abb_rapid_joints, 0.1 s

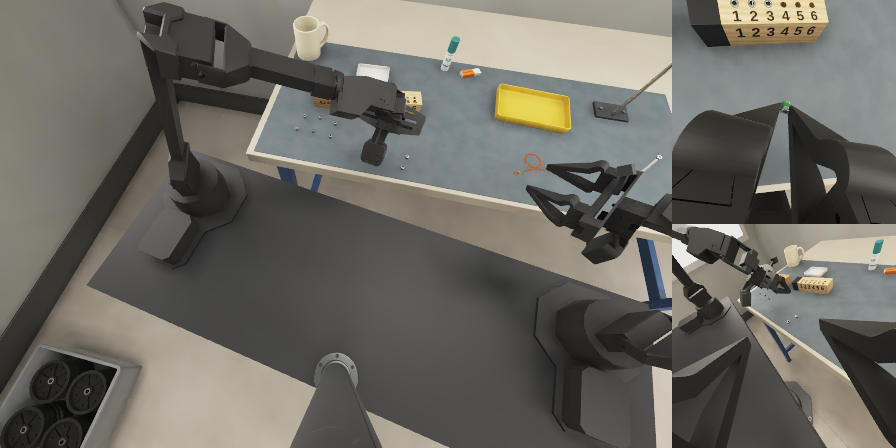R joints 47 -48 149 53 19 126, 219 -220 217, 41 83 -38, 88 -46 -6, 66. L joints 62 20 93 -34 51 -103, 373 68 82, 54 -9 -84, -8 -100 5, 8. Camera -152 21 630, 37 14 -92, 36 -93 0
T_ROB_R: MoveAbsJ [47.1,-48.2,149.3,53.0,19.4,125.7], vmax, fine, tool0;
T_ROB_R: g_MoveTo 66.0;
T_ROB_L: MoveAbsJ [62.1,20.0,93.0,-34.2,51.1,-103.4], vmax, fine, tool0;
T_ROB_L: g_MoveTo 8.5;

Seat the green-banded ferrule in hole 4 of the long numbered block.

T_ROB_L: MoveAbsJ [58.6,23.2,88.1,-23.9,56.8,-103.8], vmax, fine, tool0;
T_ROB_L: g_MoveTo 0.0;
